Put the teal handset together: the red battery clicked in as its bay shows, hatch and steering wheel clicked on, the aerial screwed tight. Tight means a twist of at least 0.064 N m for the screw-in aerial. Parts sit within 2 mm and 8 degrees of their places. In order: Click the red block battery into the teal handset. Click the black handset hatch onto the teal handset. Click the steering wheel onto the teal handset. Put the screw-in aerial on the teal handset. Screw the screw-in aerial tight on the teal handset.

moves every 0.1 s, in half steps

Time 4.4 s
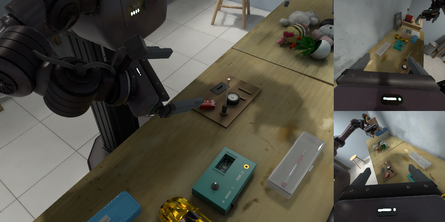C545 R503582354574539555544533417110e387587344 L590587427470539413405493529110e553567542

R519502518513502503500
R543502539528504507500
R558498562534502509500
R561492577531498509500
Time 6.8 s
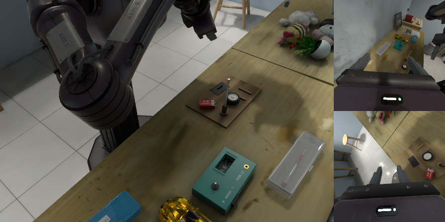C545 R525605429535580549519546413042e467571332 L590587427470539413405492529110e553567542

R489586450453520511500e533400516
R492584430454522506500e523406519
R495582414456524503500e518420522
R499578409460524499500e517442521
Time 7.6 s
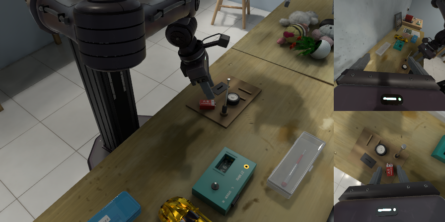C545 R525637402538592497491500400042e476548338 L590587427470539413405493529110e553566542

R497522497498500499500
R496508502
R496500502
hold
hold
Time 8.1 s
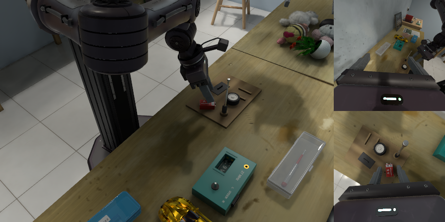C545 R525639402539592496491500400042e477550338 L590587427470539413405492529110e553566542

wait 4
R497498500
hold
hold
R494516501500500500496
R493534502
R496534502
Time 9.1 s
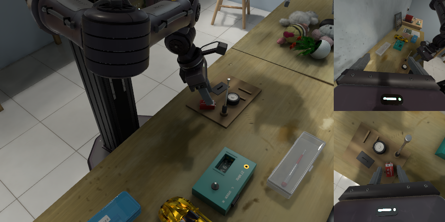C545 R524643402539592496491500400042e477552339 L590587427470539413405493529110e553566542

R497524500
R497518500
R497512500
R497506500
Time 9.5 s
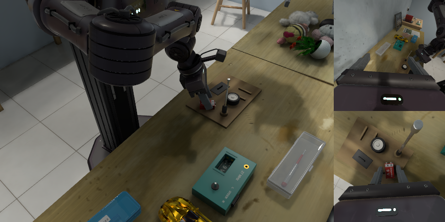C545 R524647402539592496491500400038e478556339 L590587427470539413405493529110e553566542

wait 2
R497500500500500500462
hold
R498498499
hold
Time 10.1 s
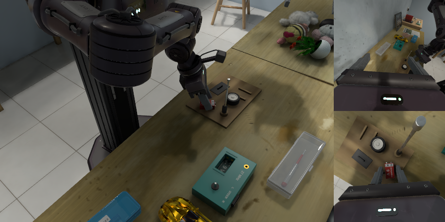C545 R524648402539592496491500400030e478556339 L590587427470539413405492529110e553566542

hold
hold
hold
hold
R497486500
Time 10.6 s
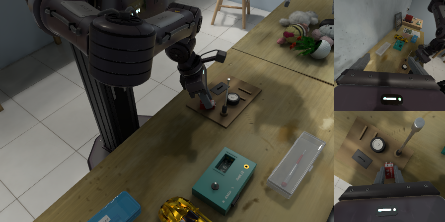C545 R524647402539592496491500400025e478556339 L590587427470539413405492529110e553566542

R494470498
R482456488498494499500
R473446473498486499500
R478444444497470497500
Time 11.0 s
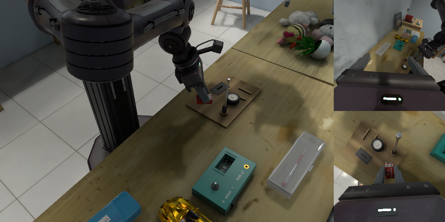C545 R521637398540592499500499400025e471550335 L590587427470539413405492529110e553566542

R488450416495454496500
R501462403494448495500
R509474399493446492500e362510474
R516486400493444492500
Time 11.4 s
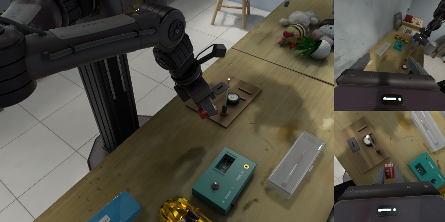C545 R522630376542590511538493408025e439550324 L590587426470539413405493529110e553566542

R520492398495442491500
R522504399496444492500
R522514405496450492500
R519522423498460493500
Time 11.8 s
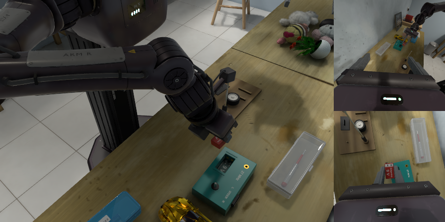C545 R527632354540588525570488430025e427554324 L590587427470539413405492529110e553566542

R512524443497472495500
R506524467497484497500
R501520486
R500510497
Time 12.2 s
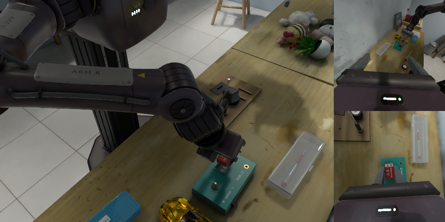C545 R528637348538588528577486438025e429555324 L590587427470539413405493529110e553566542

hold
hold
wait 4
R497506500
R498514499
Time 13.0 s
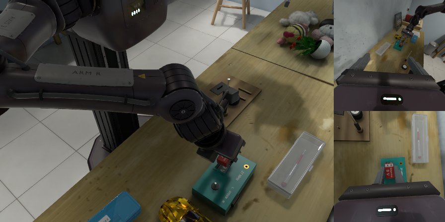C545 R528637348539588528577486438025e429555324 L590587427470539413405493529110e553566542

R498516499
R497514500
R497510500e506496499
R497508500
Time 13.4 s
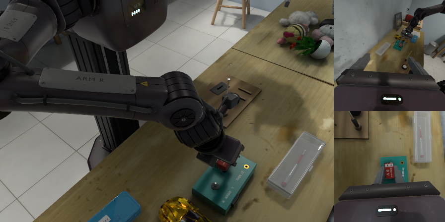C545 R528641348539588528577486438025e430556323 L590587427470539413405493529110e553566542

R494502501
R490502500
R491504498501502508500
R496506499501502518500
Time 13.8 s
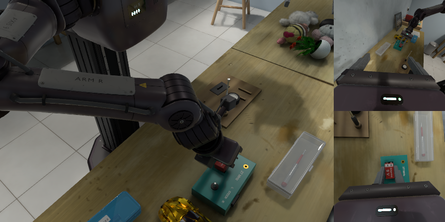C545 R527642348537589528577488437025e430556323 L590587427470539413405493529110e553566542

R500508500502500522500
R503508500502500520500
R500506500501500511500
hold
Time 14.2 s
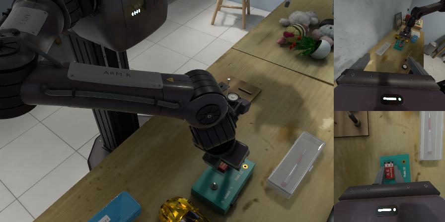C545 R528644348524592530578500437025e440554324 L590587427470539413405492529110e553566542

hold
hold
R497498500500500500510
R497498500500500500509
hold
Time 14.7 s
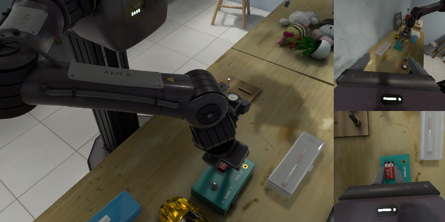C545 R528644348524592530578500437025e440554324 L590587427470539413405492529110e553566542

hold
hold
hold
hold
R498486499499500502500
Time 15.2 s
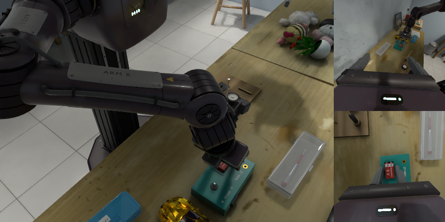C545 R528644348524592530578500437034e440554324 L590587427470539413405493529110e553566542

R498476499495500503500
R497482500488500508500
R497494500484500513466
R498500499479500517500
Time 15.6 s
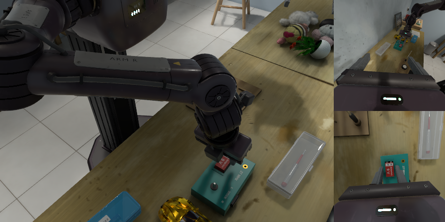C545 R528640348518596522578500437034e444551325 L590587427470539413405493529110e553566542

R500500497475500521500
R498500499475500521500
R497502497478500518500
R497502497483500512500
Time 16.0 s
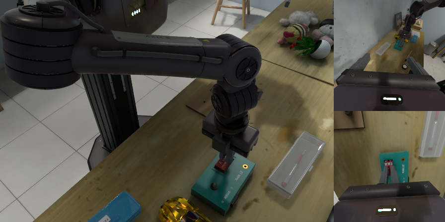C545 R528641347503600505578500437000e457546329 L590587427470539413405492529110e553566542

R496502499489500507500
R496508499
R497514500
R497516500
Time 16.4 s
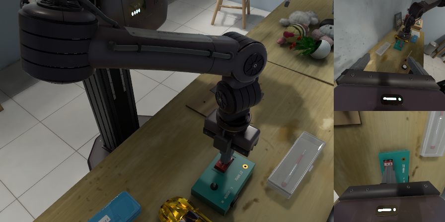C545 R528643347500600500578500437000e460546330 L590587427470539413405493529110e552566542

R499514502
R499518502
R498520499
R498518499
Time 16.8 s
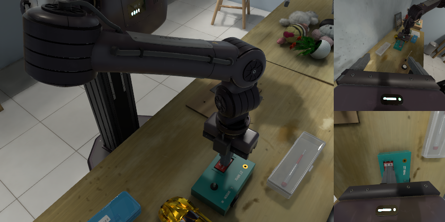C545 R528645347500600500578500437000e461548330 L590587427470539413405493529110e553566542

R498520499
R498516499
R498518499
hold
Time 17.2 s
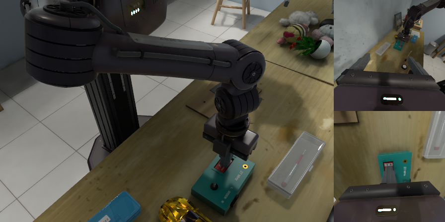C545 R528646347500600500578500437000e462548330 L589587427470539413405493529110e553567542

hold
R497506500
R496492502
R482472513
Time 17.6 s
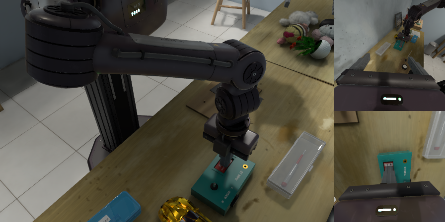C545 R528646347500600500578500437000e461548330 L590587426470539413405492529110e553567542

R465454531500502500540e477474497
R458452561500504500540e484474500
R463460588500506500540e501470508
R471472603500506500539e521464519
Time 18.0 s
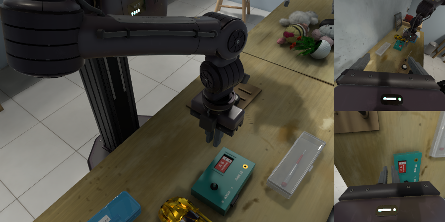C545 R520637360500600500576500435018e457542330 L589587427470539413405493529110e552566542

R480482607500506500500e538478523
R486488610500508500500e550492524
R491492611500508500500e562498532
R498496611502506501500e570500541
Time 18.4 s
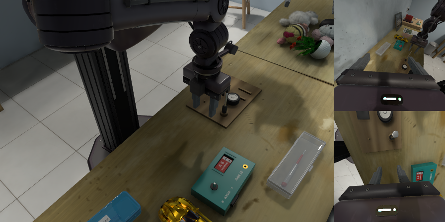C545 R517634384500600499572499431042e468538336 L590587427470539413405492529110e553566542

R505502609503506500500e574504549
R513506608501508498500e578504560
R523510606500508500500e578490578
R535516597500506500500e573494584
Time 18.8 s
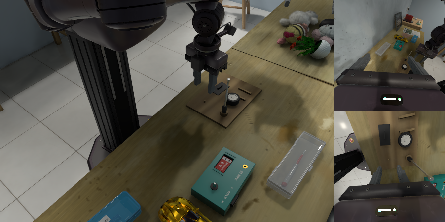C545 R521635409500600500568500427042e485538351 L590587427470539413405492529110e553567542

R545522582501504498500e562510576
R549524554
R547522528501502498500
R535516510
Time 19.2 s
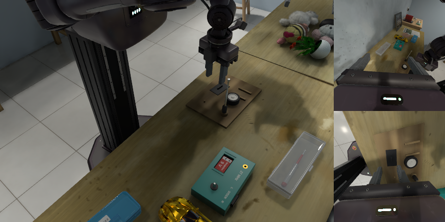C545 R532640422500600500566500425042e496540364 L590587427470539413405492529110e553566542

R520510503
R508504499500500500500
hold
hold
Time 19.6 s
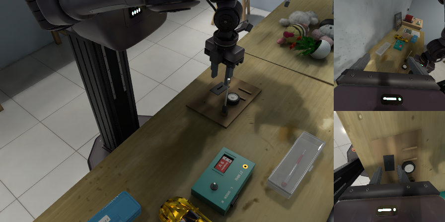C545 R535642422500600500566500425042e497542366 L590587427470539413405493529110e553566542

hold
hold
R499516502501500498476
R500532503
R499532502
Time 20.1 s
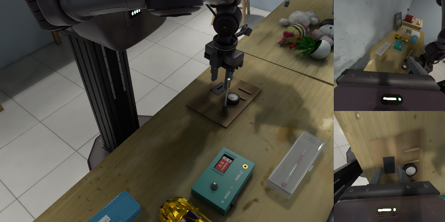C545 R535646422500600500566500425042e498544366 L590587427470539413405492529110e553566542

R497526500
R497518500
R497512500
R498506499
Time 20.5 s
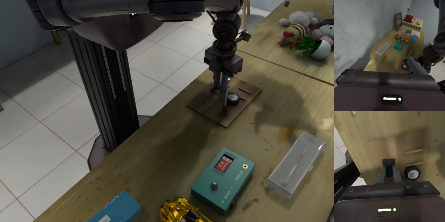C545 R535650422500600500566500425018e499546367 L590587427470539413405493529110e553566542

hold
hold
R497498500500500500482
hold
hold
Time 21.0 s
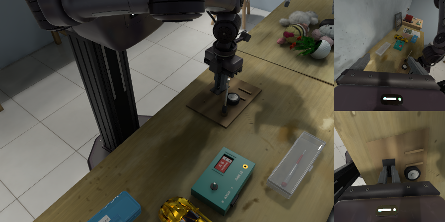C545 R535650422500600500566500425005e499547367 L590587427470539413405493529110e553566542

hold
hold
hold
R496486499
R488474498
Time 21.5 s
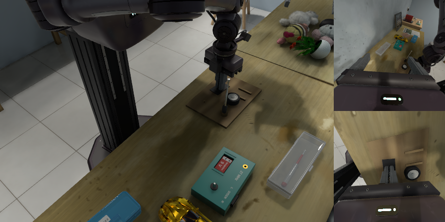C545 R535649422500600500566500425003e499546367 L590587427470539413405492529110e553566542

R467468497
R442464492
R427458470500498500500
R426454446500496500500
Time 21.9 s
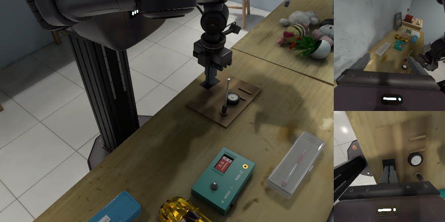C545 R524641419501600500567500426003e493541359 L590587427470539413405493529110e553566542

R443458421499494502500
R464464402499494502500
R484474392500494503500
R499482389502492501500e422484447
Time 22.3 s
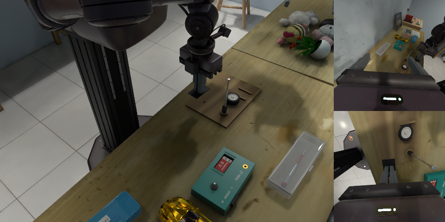C545 R516633399500600500570500429003e476535343 L590587427470539413405493529110e553566542

R510488388500492500500
R518492389498492499500
R522500389498492499500
R526504390500494500500
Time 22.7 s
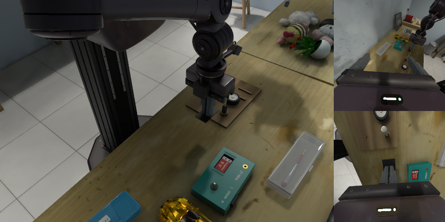C545 R520632374501600501575500433003e462534335 L590587427470539413405493529110e553567542

R531510394500494500500
R532516403497494500500
R527520422497496500500
R519522444498496499500e512508502
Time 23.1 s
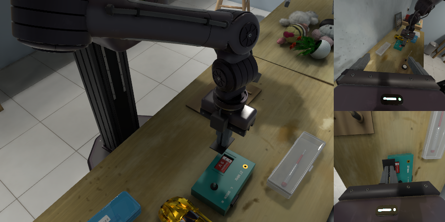C545 R527636353500600501577501436003e461537334 L590587427470539413405493529110e553566542

R510522465
R504518485
R501510496
hold
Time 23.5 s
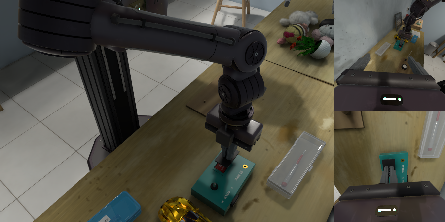C545 R529640348500600500578500437003e462538334 L590587427470539413405493529110e552566542

hold
hold
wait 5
R491510495501500498500
R486520492
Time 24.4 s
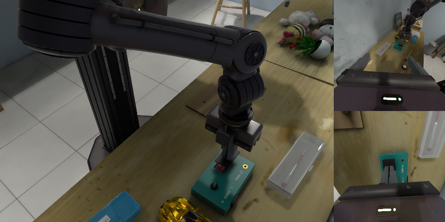C545 R529640348501600500578500437003e462539333 L590587427470539413405492529110e552566542

R488520496
R494516498
R498512499
R497512500
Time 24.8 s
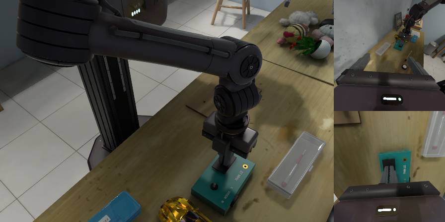C545 R527644347501600501578500437003e462541332 L590587427470539413405493529110e552566542

R497512500
R497518500
R497522500
R497522500
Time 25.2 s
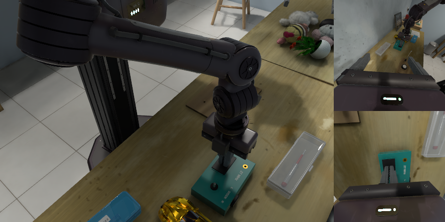C545 R527645347501600500578499437003e462541332 L589587427470539413405493529110e553566542

R497522500
hold
hold
R497512500503500500511
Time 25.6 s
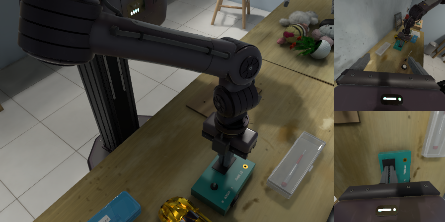C545 R527645347501600500578499437003e462541332 L589587427470539413405493529110e553567542

R497502500500500500500
R497500500
R497498500
hold
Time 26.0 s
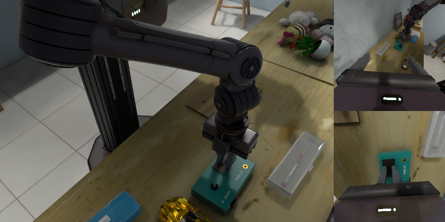C545 R527645347501600500578500437014e462541332 L590587427470539413405493529110e553567542

hold
hold
hold
R494486501
R488472506501504498500
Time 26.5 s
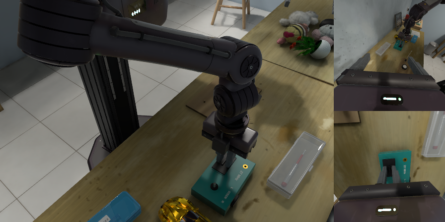C545 R527644347501600500578499437014e461540332 L590587427470539413405492529110e552566542

R477460528504518495500
R470456553505536494540
R473460578508558491540e469494491
R484468597511576486540e482504493
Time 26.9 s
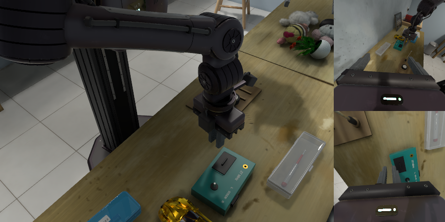C545 R522635358506600503558498418014e453538330 L590587427470539413405493529110e552566542

R494478603511582483540e501508498
R504486601507584482540
R512490594502582481536
R517496591502580481500
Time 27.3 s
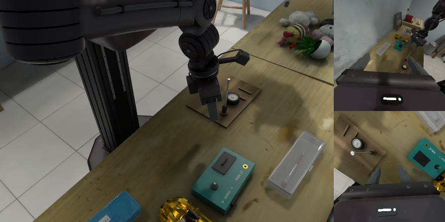C545 R523631380521598498498499400057e459539332 L590587427470539413405492529110e553566542

R524500586499578482500
R527504581495576483500e625490590
R538510577493574484500e627478623
R550518571491572485500e613470650
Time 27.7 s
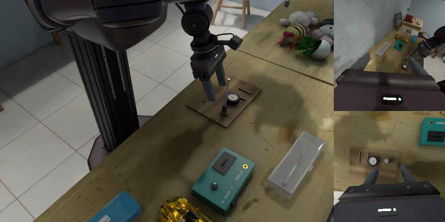C545 R530632399528594480443500417064e485536351 L590587427470539413405492529110e553566542

R556522555493556489500e578472642
R555524531495534493500e544484605
R547520509498516496500e525500558
R530512498
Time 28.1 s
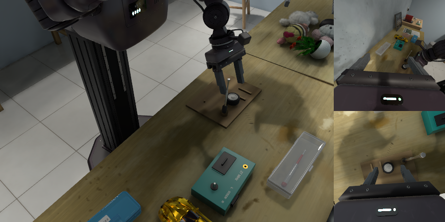C545 R543638407525591468421500438064e498533375 L590587427470539413405493529110e553567542

R515506497
hold
hold
hold
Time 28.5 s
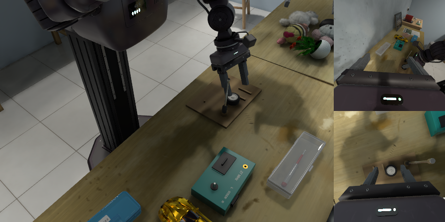C545 R545639406525591468422500438064e498533375 L590587427470539413405493529110e553566542

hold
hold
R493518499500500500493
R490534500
